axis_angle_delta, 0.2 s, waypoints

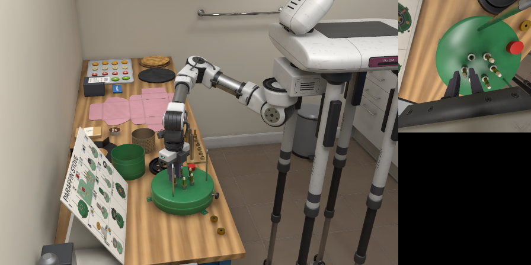R 652 125 887, 0 0 -100, -77 -64 0, 22. Base. Camera 802 1393 1768, -16 -86 -48, -98 18 1

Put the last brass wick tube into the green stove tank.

position: -0.2 -0.6 2.5
base: 0.0 0.0 0.0
